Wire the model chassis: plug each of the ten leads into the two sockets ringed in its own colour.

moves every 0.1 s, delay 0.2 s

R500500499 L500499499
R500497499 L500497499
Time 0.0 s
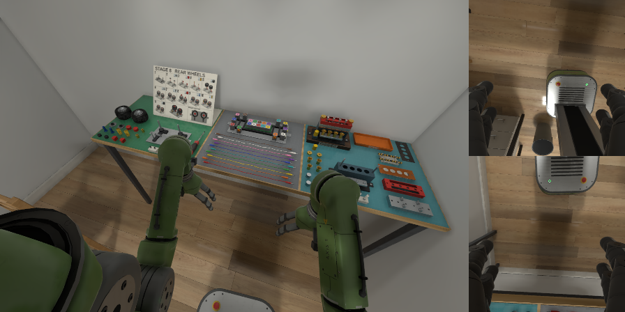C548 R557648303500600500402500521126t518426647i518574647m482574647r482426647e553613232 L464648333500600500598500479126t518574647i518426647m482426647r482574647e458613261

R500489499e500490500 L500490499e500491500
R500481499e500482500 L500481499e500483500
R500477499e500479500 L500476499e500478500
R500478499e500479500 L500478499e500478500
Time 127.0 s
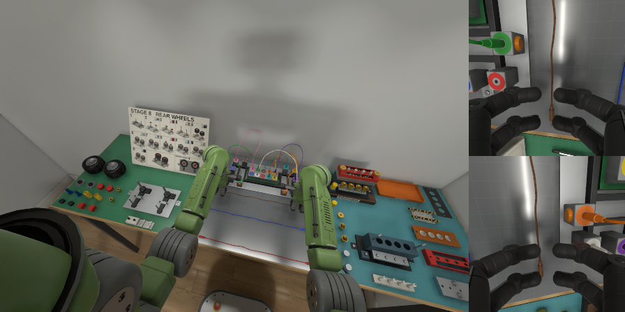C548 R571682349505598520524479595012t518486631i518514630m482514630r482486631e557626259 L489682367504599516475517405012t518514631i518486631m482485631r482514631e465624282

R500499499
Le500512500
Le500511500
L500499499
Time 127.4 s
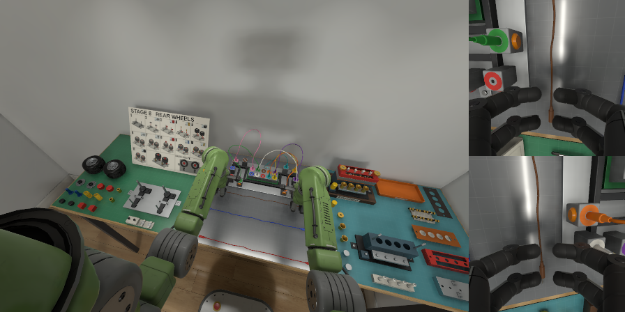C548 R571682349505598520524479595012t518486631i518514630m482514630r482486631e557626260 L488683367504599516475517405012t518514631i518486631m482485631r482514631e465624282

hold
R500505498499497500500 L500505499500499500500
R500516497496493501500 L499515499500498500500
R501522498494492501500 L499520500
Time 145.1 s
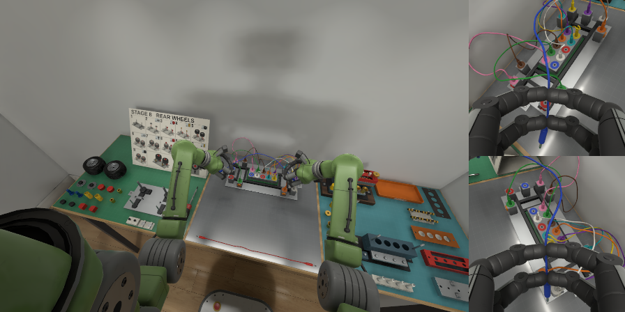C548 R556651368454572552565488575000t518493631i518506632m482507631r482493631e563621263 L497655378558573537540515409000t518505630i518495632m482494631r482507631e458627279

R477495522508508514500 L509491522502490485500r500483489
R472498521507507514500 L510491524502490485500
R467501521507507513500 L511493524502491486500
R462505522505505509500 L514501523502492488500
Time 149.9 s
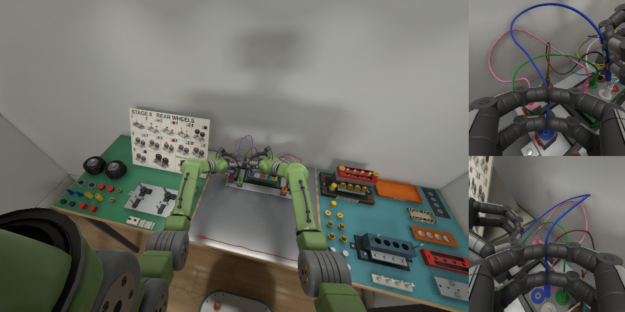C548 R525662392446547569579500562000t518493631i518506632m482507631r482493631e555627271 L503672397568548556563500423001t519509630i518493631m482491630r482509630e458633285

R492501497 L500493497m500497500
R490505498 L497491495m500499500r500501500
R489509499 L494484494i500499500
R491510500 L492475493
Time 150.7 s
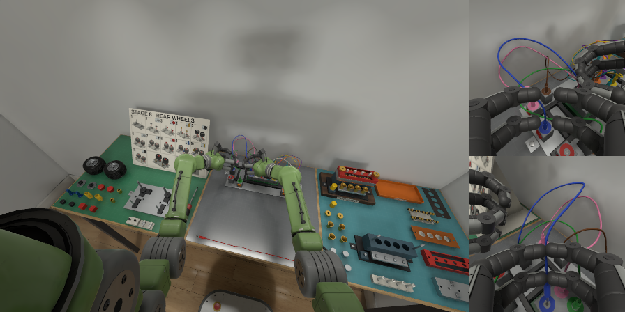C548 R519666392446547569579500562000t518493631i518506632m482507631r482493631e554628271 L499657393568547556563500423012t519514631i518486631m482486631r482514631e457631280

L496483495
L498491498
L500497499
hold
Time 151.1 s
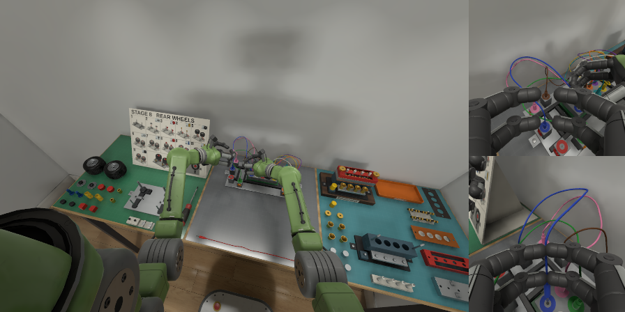C548 R519666392446547569579500562000t518493631i518506632m482507631r482493631e553628271 L497649391568547556563500423012t519514631i518486631m482486631r482514631e456630280

hold
hold
hold
hold
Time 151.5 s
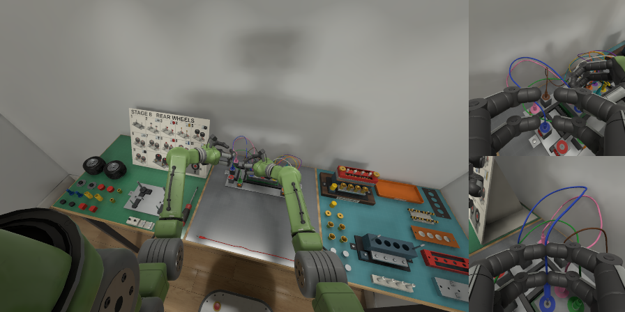C548 R519666392446547569579500562000t518493631i518506632m482507631r482493631e553628271 L497649391568547556563500423012t519514631i518486631m482486631r482514631e456630280

L501499499
hold
R501499498
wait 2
R500499499
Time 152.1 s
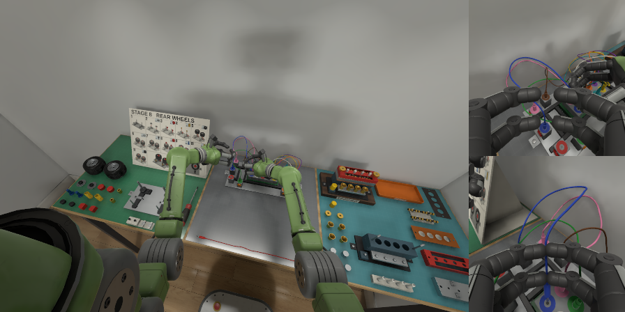C548 R519666392446547569579500562000t518493631i518506632m482507631r482493631e554628271 L497649391568547556563500423012t519514631i518486631m482486631r482514631e456630280

R500501499
R500505499
R500507499
R500506499
R500505499
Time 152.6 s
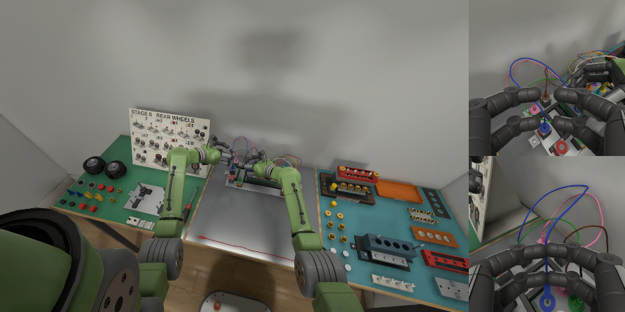C548 R519668392446547569579500562000t518493631i518506632m482507631r482493631e554628271 L497649391568547556563500423012t519514631i518486631m482486631r482514631e456630280

R501503498
R502501497
R503501495
R504502493
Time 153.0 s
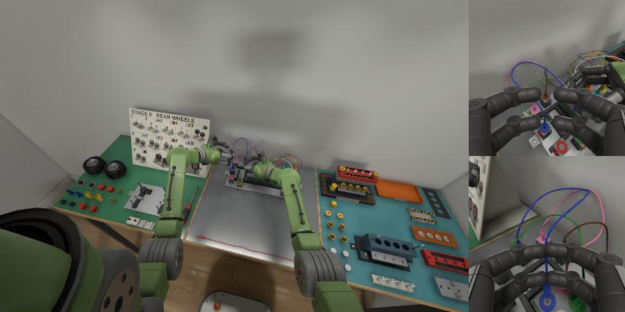C548 R520669392446547570579500562000t518493631i518506632m482507631r482493631e554628271 L497649391568547556563500423012t519514631i518486631m482486631r482514631e456630280

R505503492
R505504492i500492495m500493496r500507496
R505506493t500505497i500491494m500492495r500508495
R503509495m500491495 L501499499
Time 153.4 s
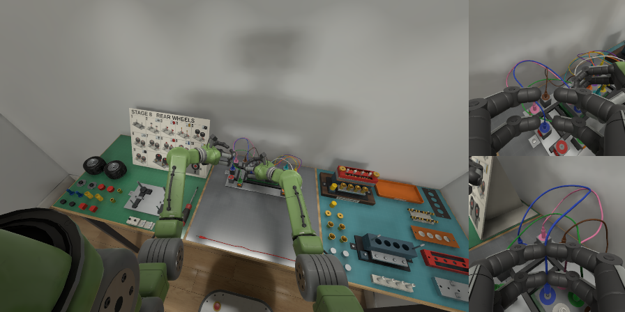C548 R521669390446547570579500561000t518493631i518505632m482507631r482492631e554629269 L497649391568547556563500423012t519514631i518486631m482486631r482514631e456630280

R502512496t500506496i500490493m500490494r500509494
R501514496i500489493r500510494
R501518495t500507496i500488492m500489494r500511494
R501518495i500487491m500488493r500512493
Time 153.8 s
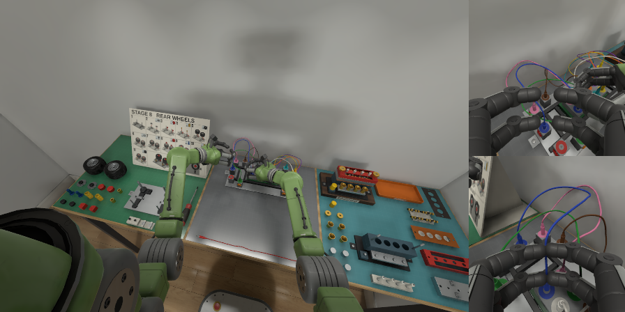C548 R522671390446546570579499561000t518493630i518505632m482507630r482492630e554630269 L497649391568547556563500423012t519514631i518486631m482486631r482514631e456630280

R501515496t500508495r500513493
R500516496i500486490m500487492r500514492
Ri500485490m500486492
Rt500509494i500484489m500485491r500515491
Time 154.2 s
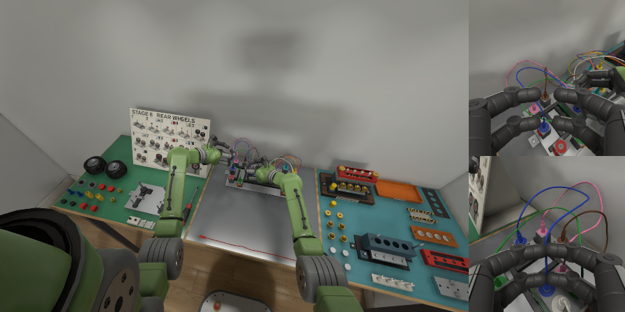C548 R522672390446546570579499561000t518493630i518506632m482506630r482492630e555630270 L497649392568547556563500423012t519514631i518486631m482486631r482514631e457630281

Ri500484488
Ri500483488r500516491
Rm500484491
Rt500510494
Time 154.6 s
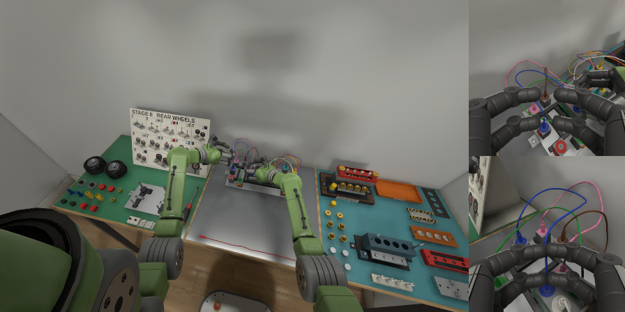C548 R522672390446546570579499561000t518493630i518505632m482506630r482492630e555630270 L497649392568547556563500423012t519514631i518486631m482486631r482514631e457630281

R501515495i500484488m500485491 L500500499
R501510495t500506496i500489492m500490494r500511494 L499500492
R501504495t500498498i500500496m500500498r500501498 L497501484500501501500
R501501496t500493500i500508498m500507500r500495500 L495501475499504504500
R501498496t500493500i500509499m500508500r500493500 L494500468498506507500
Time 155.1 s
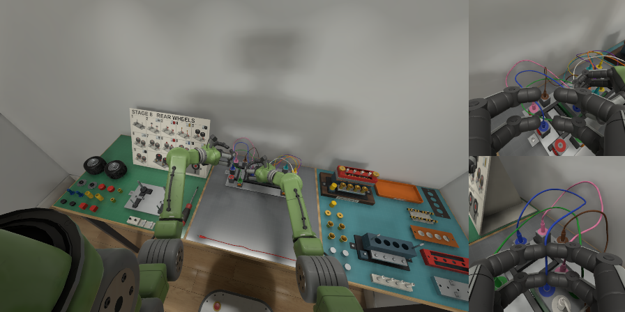C548 R522672389446547570579499561000t518493630i518506632m482507630r482492630e555630269 L497649389568547556563500422012t519514631i518486631m482486631r482514631e456631277

R500496497t500494501m500508501r500493501 L495500468497507509500
R500493497t500498501m500504501r500496501 L496501471496508510500
R503487494r500499500 L496501475496509510500
R507478491r500501500 L496502477496510510500
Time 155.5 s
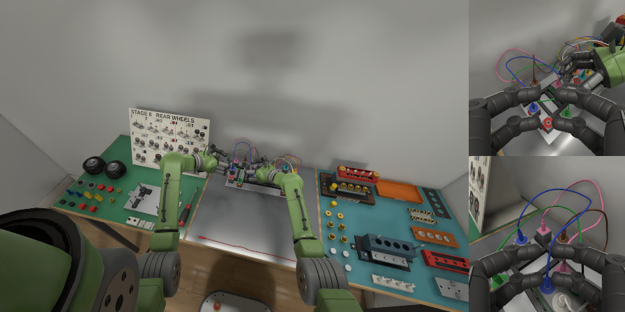C548 R522671388446547569579500562012t518486630i518514630m482514630r482486630e554630268 L494650376567556548556504417012t519514631i518486631m482486631r482514631e456630270

R510464488m500499500 L497503478496510510500
R512456483 L497503477496509510500
R515461471499499499500 L497503477496509511500
R516472460497497497500 L497504477496509511500
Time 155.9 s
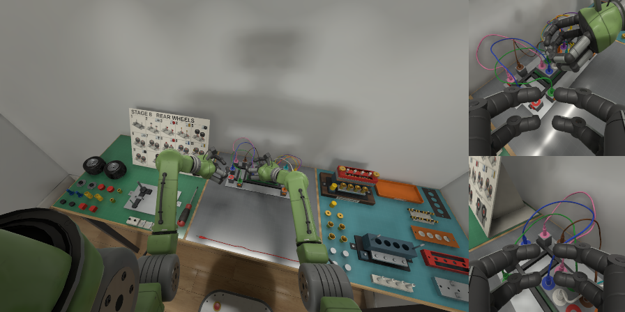C548 R525659384446547570579500561012t518486631i518514630m482515630r482486630e555629262 L492651366564568536544506410012t519514631i518486631m482486631r482514631e456628268

R516485456494494493500 L497504477496509510500
R514496456491491490500 L496504477496509510500
R513502459490490489500 L496505479496508510500
R513504462489490488500 L497506479496508510500
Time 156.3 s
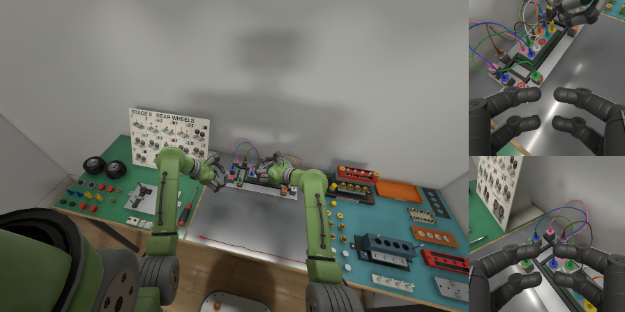C548 R532650368446555563575498566012t518486631i518514630m482514630r482486630e556627251 L490653356556579524530507405012t519514631i518486631m482486631r482514631e457626267

R513505463489490487500 L497506478496509510500
R513505463489490488500 L496507477496509510500
R514505462489490488500 L496507477496509510500
R514506462489490487500 L496508478496509511500
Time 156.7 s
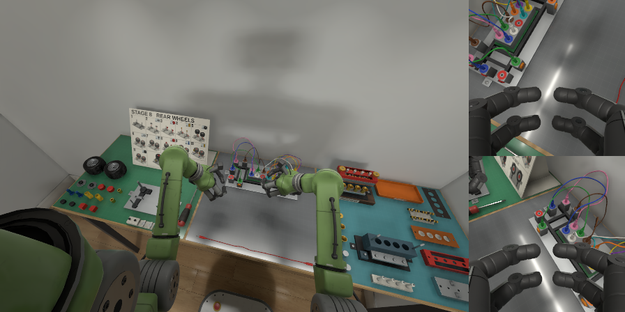C548 R537652351450573547565496576012t518486631i518514630m482514630r482486630e556623247 L489656347546588513517506402012t519514631i518486631m482486631r482514631e457624264

R514507463489489487500e499495496 L496508478497509511500
R515507463489489488500 L496509478497509510500
R515508463489490488500 L496510479496508510500
R515509463489490487500 L496511479496508510500
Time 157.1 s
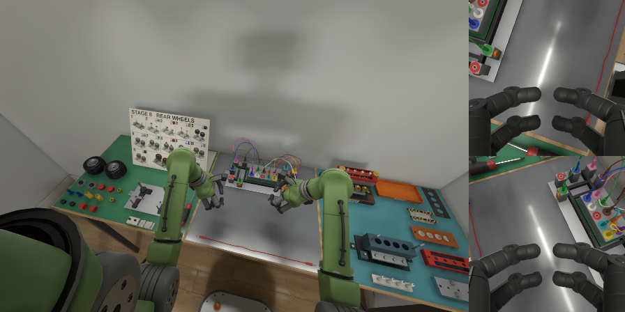C548 R543654337458586530554497584012t518486631i518514630m482514630r482486630e556621244 L487659338534594504505503400012t519514631i518486631m482486631r482514631e458623262

R515510463488490487500e498498493 L496511479496509510500
R514512464488490488500e498500492 L497512479496509510500e500500497
R514516465489490488500e498500490 L497514480496508510500
R515520466489490488500 L496516480497508510500
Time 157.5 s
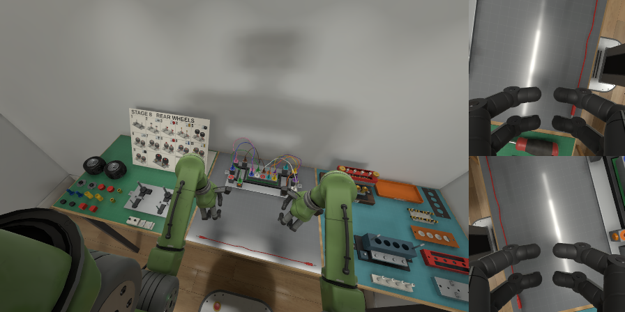C548 R550658320472595511541502591012t518486631i518514630m482514630r482486630e555619240 L484664329519598496492497400012t519514631i518486631m482486631r482514631e458622259

R515526465490491488500 L495519478497508509500
R514530464491492490500 L495523477497507508500
R513535467494494493500 L495527477497505506500
R512537472497497496500 L496528480498503504500
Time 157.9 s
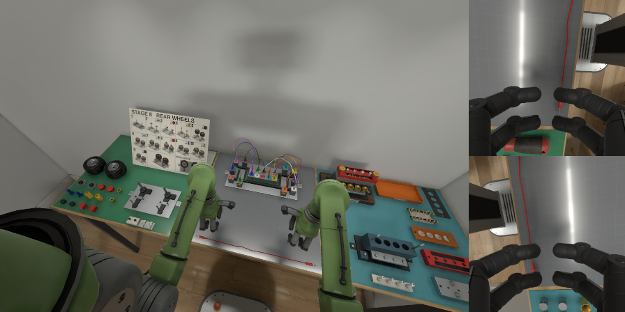C548 R558669303490599492528511595012t518486631i518514630m482514630r482486630e553621232 L482673319502599488479489403012t519514631i518486631m482486631r482514631e457624253

R509530481498499498500 L497522486
R505519489 L498514492
R502509496 L499507497
R500503499
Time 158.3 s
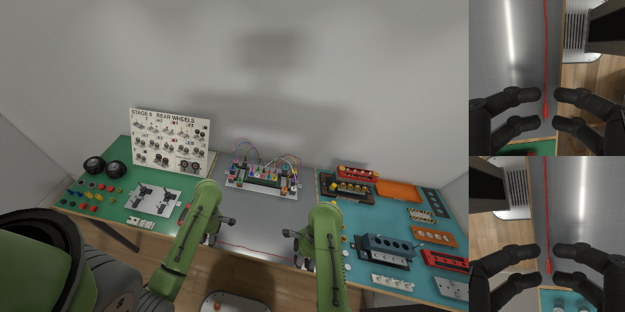C548 R563683293496599486525514596012t518486631i518514630m482514630r482486630e552627226 L480683312496599486476486404012t519514631i518486631m482486631r482514631e455628249

hold
hold
hold
hold
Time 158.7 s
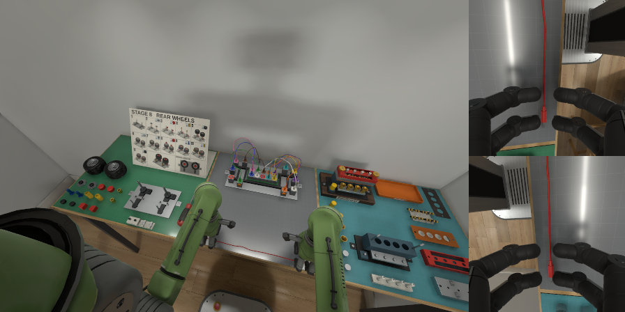C548 R563684293496599486525514596012t518486631i518514630m482514630r482486630e552627226 L480684312497599486476486404012t519514631i518486631m482486631r482514631e455628249

L499500499
R499500500 L499500500
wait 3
R500510499500499500500 L500510498
R500520498500498500500 L500520498501500500500
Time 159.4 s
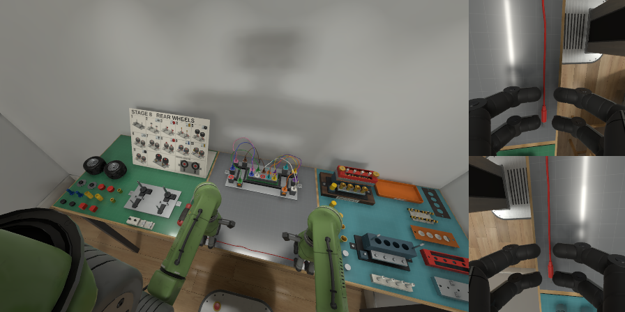C548 R563684293496599486525514596012t518486631i518514630m482514630r482486630e552628226 L480684312497599486477486404012t519514631i518486631m482486631r482514631e455628249

R500522498501498500500 L500521499
R500517499 L500517499
R500512499 L500512499
R500508500 L500508499
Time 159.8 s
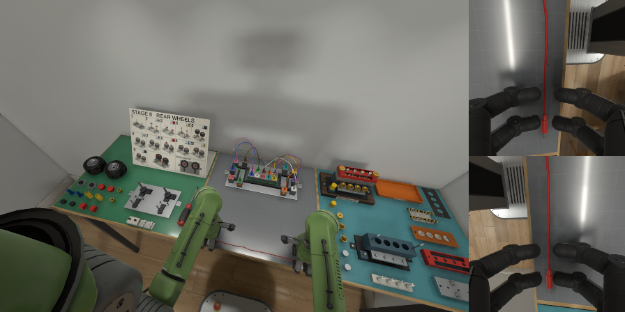C548 R563692292496599486522514596012t518486631i518514630m482514630r482486630e552631225 L480692312496599487476486404012t519514631i518486631m482486631r482514631e455632248

R500505500500500500500 L500504499
Ri500500501
R499501498
Rm500502502
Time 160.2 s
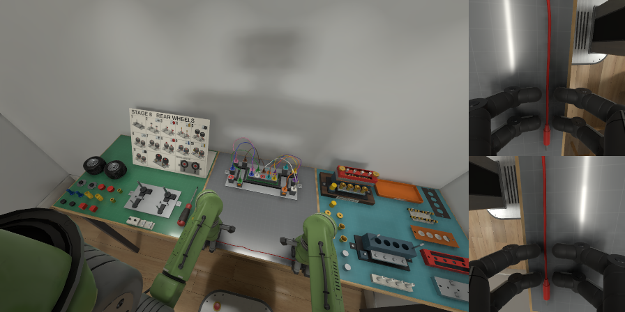C548 R563695293497599487522514596011t518486631i518513629m482513629r482486630e552632225 L480695312497599487476487404012t519514631i518486630m482486630r482514631e455632248

Rt500503499i500499501m500499501r500502500 Lt500497500i500502501m500502501r500497500
Rt500505499i500496501m500496501r500505500 Lt500495500i500504501m500504501r500495500
R500502498t500505500 Lt500495500m500504501r500495500
Rt500504501i500496501m500496501r500505501 L499502499t500496500i500505500m500505500r500495500
Rt500503501i500496501m500496501r500505501 Lt500496500i500505500m500505500r500495500
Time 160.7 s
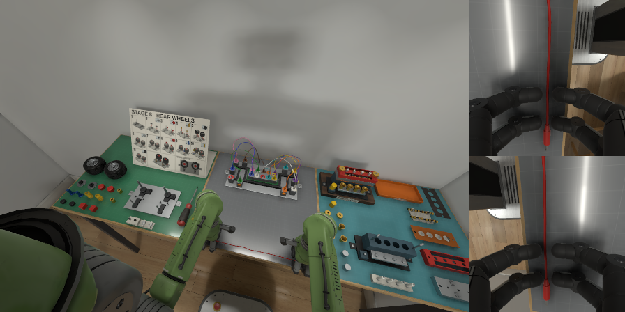C548 R563695293497599487523514596008t518488630i518512630m482512630r482488630e552631225 L480695312497599487476487404008t519512631i518488630m482488630r482512631e455632248

Rt500504500i500496501m500496501r500505500 Lt500496500i500505500m500505500r500495500
R499500498t500504500i500496501m500496501r500506500 L500499498t500496500i500504501m500504501r500495500
R500491501t500505499i500495500m500495500r500501499 L501490501t500495499i500505500m500505500r500494499
R501480507t500505499i500495500m500499500 L502478506t500495499i500505500m500506500r500493499
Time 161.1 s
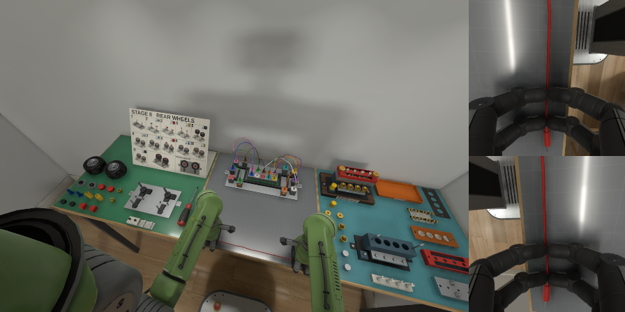C548 R563695293497599487523514596000t518493631i518507631m482507631r482493632e552631225 L480695312497599487476487404000t519507631i518494631m482493631r482507631e455632248

R502466516t500506499i500493499m500500499r500500498 L504465515t500498498i500502498m500503498r500497497
R502457523501501502500t500503497i500494496m500495497r500507496 L506458521500499499500t500494495i500509494m500509494r500490493
R503457530504504505500t500507493i500488491m500488493r500513493 L508457528501497497500t500490492i500514490m500515489r500484488
R503461534506506507500t500511490i500483487m500483489r500518489 L510461531502495494500t500487491i500518488m500518487r500480486
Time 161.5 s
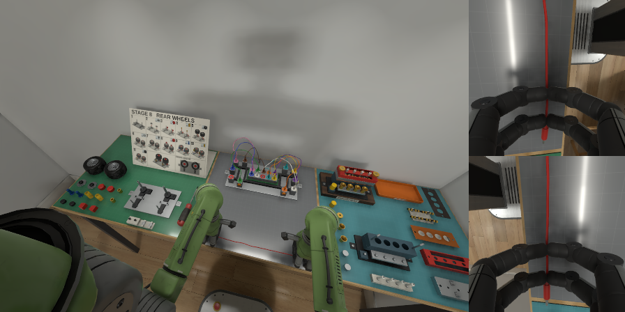C548 R563684298496599487523514596000t518495633i518507633m482507631r482493631e553627232 L482684316497599487477487404000t519506633i518494632m482493632r482507633e457627254

R503467535507507509500t500512491i500483488m500482488r500519488 L509468531503492491500
R502472534509508511500i500484489r500518488 L508475528504490488500r500481487
R502476534510510512500t500508495i500488493m500486492r500514492 L507480525505489486500
R502479535510510512500t500506497i500492496m500490495r500510495e509499520 L507484523505488486500
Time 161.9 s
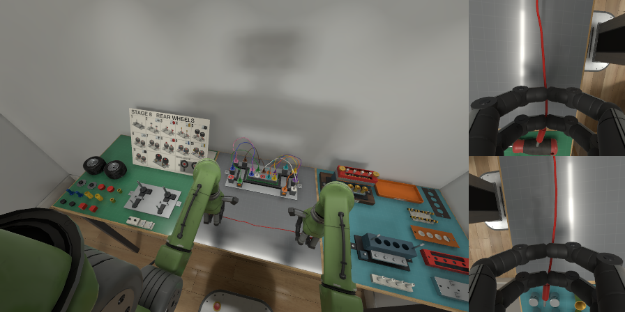C548 R564668312484599497530508595000t518495631i518505631m482506631r482494632e556620242 L486668329508599491485492401000t519505632i518494632m482493632r482506632e459621263

R502482536510509511500t500505498i500493497m500492496r500508496e510502521 L507486524505488486500e499502505
R502485538510509511500t501505497i500493496r500508495 L507487525506488486500
R502487539510510512500i500492495r500509494e506499511 L507487526506488486500e498506508
R501490538510510512500t500506496i500491495m500490494r500510494 L507490525505489486500
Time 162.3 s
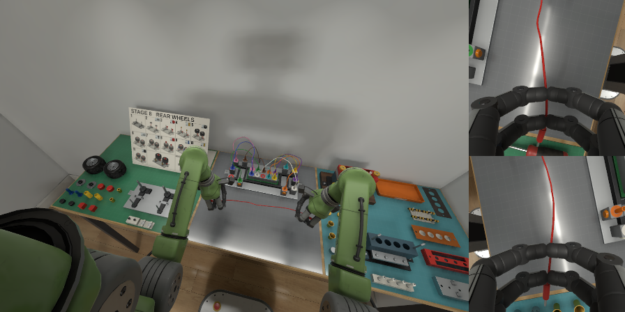C548 R565658329468594514542501591000t518495632i518506632m482507632r482494632e560618251 L490660341530595501502501400000t519505632i518494632m482493632r482506632e459620267

R500490538510509512500t500507495i500490494r500511493 L507491525505489486500
R499490538511510512500m500489493 L506491525506488486500
R497491538511510512500t500508494i500489493m500488492r500512492 L506492525506488486500
R495491537511510511500i500488492m500487491r500513491 L507492525505488486500
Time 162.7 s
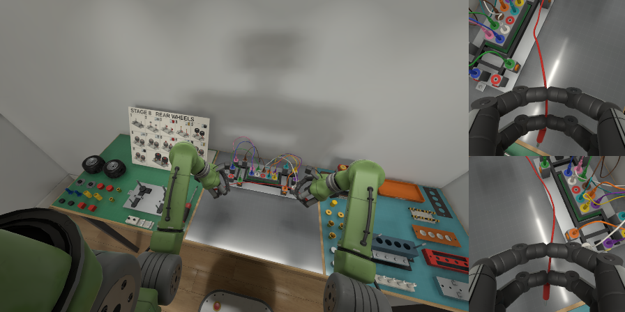C548 R565653347454583532555498583000t518495632i518506631m482507632r482494632e564618258 L493655353548587515520506402000t519505632i518494632m482493632r482506632e458622269

R492492536511510511500t500509494i500487492m500486491r500514491 L507492525505488486500
R488494536511510512500t500509494i500487492r500515491 L507493524506488486500
R484495534511510512500t500510493i500486491m500485490r500515490 L506493524506488486500
R479496532510510511500i500485490m500484489r500516489 L506493524506488486500
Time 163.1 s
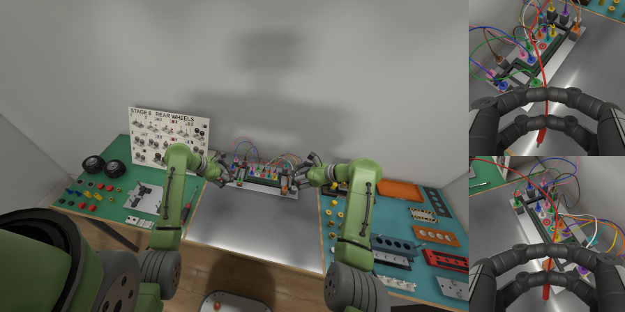C548 R562649364447568551567497574000t518495631i518506631m482506632r482494632e566620262 L497651365561574530538507408000t519505632i518494632m482493632r482506632e457625271

R470498530509509510500m500483489r500517489 L508493525506488486500
R462502529508507509500t500511492i500484489m500483488r500517488 L510495525505489487500
R458511526506505506500i500483489m500482488r500518487 L514502525504490488500
R459519523 L517511524504492490500
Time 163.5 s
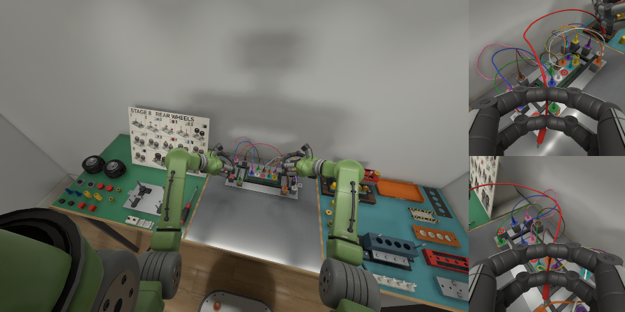C548 R551647379445551566577500564000t518495631i518506631m482506632r482494632e562623265 L500648377567557547555504417000t519505632i518494632m482493632r482506632e457628272

R466531517 L514527515503495494500
R475538511t500509494i500487492m500486491r500514491 L508540505
R485534505t500506496i500491495m500490494r500510494 L504537499
R493523500t500505497i500493496m500492495r500508495 L502523498m500518488
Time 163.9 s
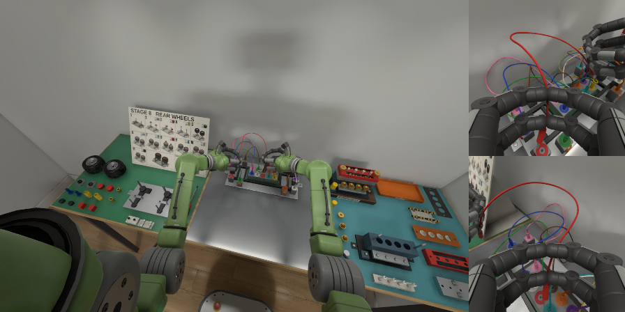C548 R536656389445547569578501562000t518495631i518505631m482506632r482494632e559625269 L506656385569547556563500422000t519505632i518494632m482493632r482506632e458631273

R498511498 L501510497t500489492i500516490m500516490r500483489
R499503498i500492496m500491495 Lt500492494i500511493m500512493r500488492
Rt500506496i500491495m500490494r500510494 L500500498t500493495i500510494m500510494r500489493
Ri500490495
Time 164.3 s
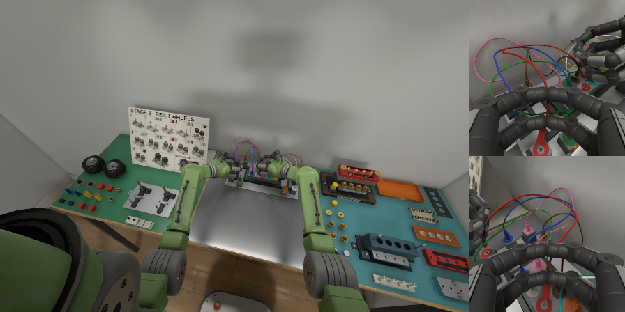C548 R534664390445547569579500562000t518495632i518506631m482507632r482494632e558627270 L507665385569547556563500422000t519505632i518494632m482493632r482506632e458633273

Rt500507495i500489494m500489493r500511493
Ri500489493m500488492r500512492
Rt500508495i500488493m500487492r500513492 Lm500511494
Rt500508494i500487492m500486491r500514491 Li500511494
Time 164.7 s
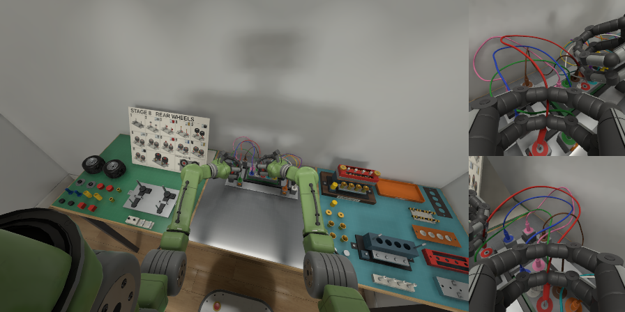C548 R533665390445547569579500562000t518495631i518506631m482507632r482494632e558627270 L507665385568547556563500422000t519505632i518494632m482493632r482506632e458633273

Rt500509494r500514491 Lm500511493
Rt500509493i500486491m500485490r500515489 Lt500492494i500511493m500512493r500488492
Rt500510493i500485490m500484489r500516489 Li500512493
Ri500484490m500483489 Lr500487492
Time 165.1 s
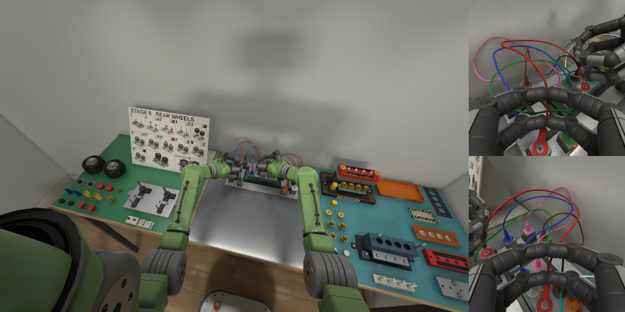C548 R533665390445547569579500562000t518495631i518506631m482507632r482494632e558627270 L507665385568547556563500422000t519506632i518494632m482493632r482506632e458633273

Rt500511493i500484490m500483488r500517488
Rt500511492i500483489m500482487r500518487 Li500512492m500513492r500487491
Lt500491494i500513492r500486491
hold
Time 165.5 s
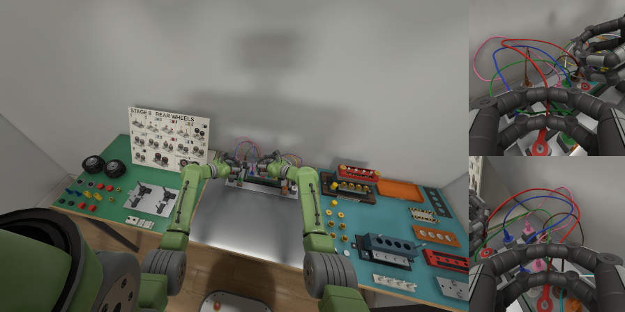C548 R533665390445547569579500562000t518496631i518506631m482506632r482494632e558627270 L507665385568547556563500422000t519506632i518494632m482493632r482506633e458633273

Rt500509494i500486491m500485490r500515490 Lt500491493m500514491
Rt500507496i500490494m500489493r500511493
R500502499t500504497i500493496m500492495r500508495 L501502499
R499506500 L502506498
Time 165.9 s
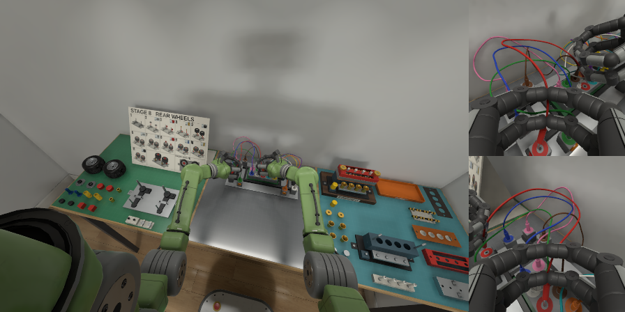C548 R533665390445547569579500562000t518495631i518506631m482506632r482494632e558627270 L507665385568547556563500422000t519505632i518494632m482493632r482506632e458633273

R499507500t500505497i500492496r500509495 L502507498
R499506499t500506496i500491495m500490494r500510494 L501506499
R500505498t500507496 L500504499
R500505497t500507495i500490494m500489493r500511493 L499502499
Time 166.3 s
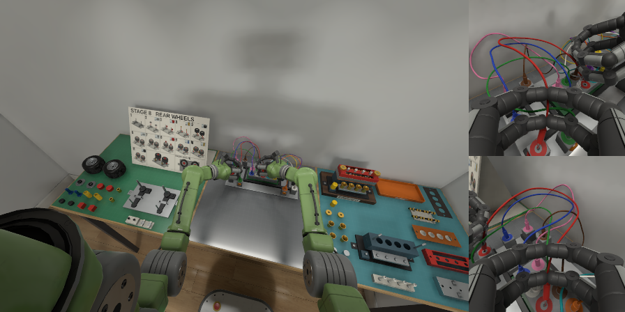C548 R533667390445547569579500562000t518495631i518506631m482507632r482494632e558627271 L507667385568547556563500422000t519505632i518494632m482493632r482506632e458633273

R501504494t500508495i500489493m500488492r500512492 L496502498t500493495i500510494m500510494r500489493
R502503491i500488493m500487492r500513492 L492501497t500492494i500511493m500512493r500488492
R503503490t500508494i500487492m500486491r500514491 L490501496t500493495i500510494m500510494r500489493
R503502490t500509494 L489503496t500494496i500508496m500508496r500491495
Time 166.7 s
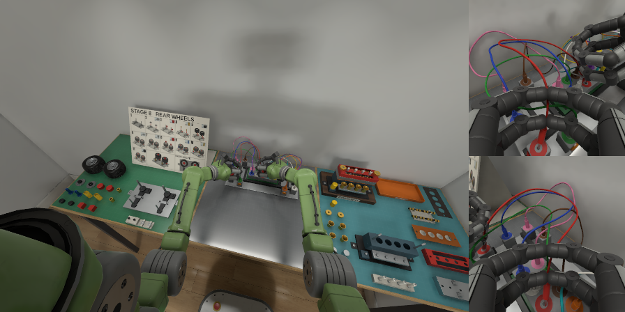C548 R534668389445547569579500562000t518495631i518506631m482507632r482494632e558628269 L506668385569547556563500422000t519506632i518494632m482493632r482506633e458634273

R503503491i500486491m500485490r500515490 L490506497
R503504493t500510493i500485491m500484489r500516489 L493508497i500509495m500509495r500491494
R502506496 L496512497t500493495m500510494r500490493
R500509498t500507496i500489494m500488493r500512493 L498514497i500510494m500511494r500489493
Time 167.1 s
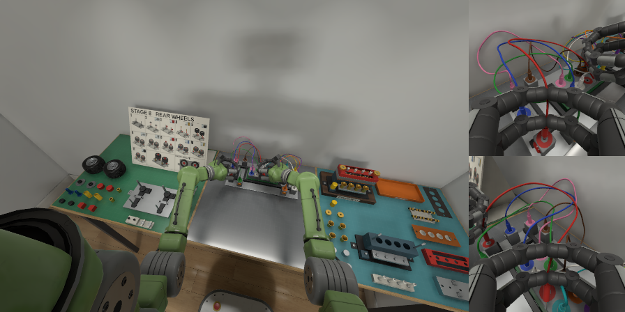C548 R535669386445547569579500562000t518495631i518506631m482506632r482494632e558629267 L503667385569546556563501422000t519506633i518494632m482493632r482506633e457634273

R500510499t500505497i500493496m500492495r500508495 L499518496t500492494i500511493m500511494r500488493
R500512498 L500520496i500512493m500512494r500487493
R500513498t500505497i500493496 L500519496t500491493i500513492m500513493r500486492
R500505501 L500518497i500513491m500513493r500485492
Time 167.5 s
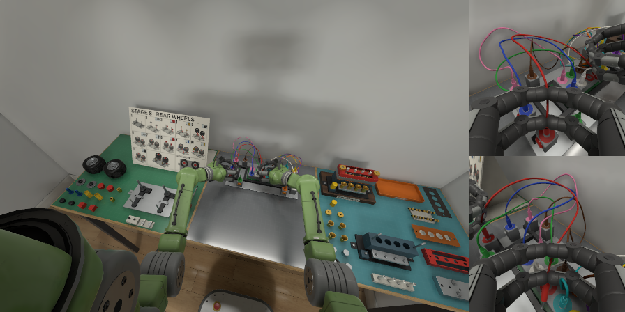C548 R535672386445547569579500562000t518495632i518506631m482507632r482494632e559630268 L502670385568546557563501422000t519506632i518494632m482494631r482507632e457634274

Lt500490493i500514491m500514492r500485491
Lt500490492i500515490m500515492r500484491
R500504501 Lt500489492m500516491r500483490
Li500516489r500482490
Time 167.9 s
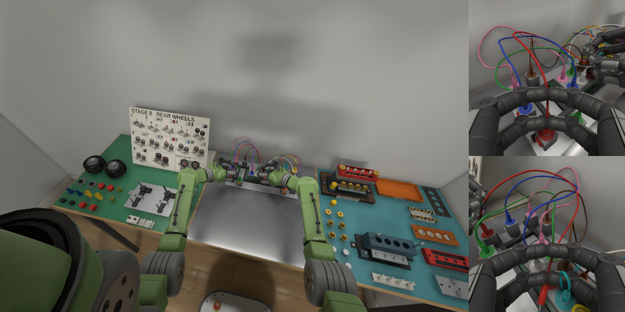C548 R535673386446547570579500562000t518495632i518506631m482507632r482494632e558630268 L502670386568546557563502423000t519505632i518494632m482494631r482507631e457634274

Lt500488491i500517488m500517490r500482489
Li500518487m500518489r500481488
hold
hold
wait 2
